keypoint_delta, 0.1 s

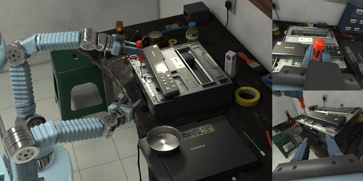R -97 1134 1376, 41 24 88, 91 0 -42, 48. L -61 1025 1596, 92 38 12, 13 2 -99, 25. Camera 1298, -4 62 79, 100 7 0

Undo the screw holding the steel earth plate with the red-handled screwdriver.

R500500500 L507504478489502569486504518
